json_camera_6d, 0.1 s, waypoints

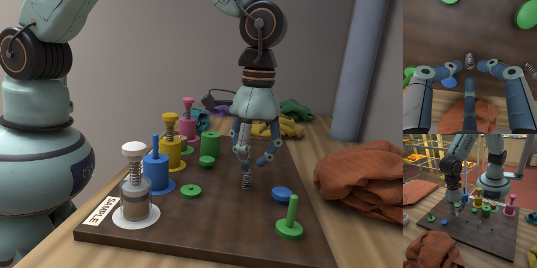R 96 51 543, -5 95 31, 48 -25 84, 29, tips 0 -22 146, 19 11 146, -20 11 146. Base. Camera 297, 4 -95 -31
{"arm": {"position": [0.096, 0.051, 0.543], "rotation": [-0.874, -0.189, 0.448, 0.484, -0.253, 0.838], "gripper": 0.029, "thumb": [0.000, -0.022, 0.146], "index": [0.019, 0.011, 0.146], "middle": [-0.020, 0.011, 0.146]}, "base": [0.000, 0.000, 0.000]}

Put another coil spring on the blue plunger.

{"arm": {"position": [0.096, 0.055, 0.545], "rotation": [-0.874, -0.192, 0.447, 0.484, -0.252, 0.838], "gripper": 0.029, "thumb": [0.000, -0.023, 0.146], "index": [0.019, 0.011, 0.146], "middle": [-0.020, 0.011, 0.147]}, "base": [0.000, 0.000, 0.000]}
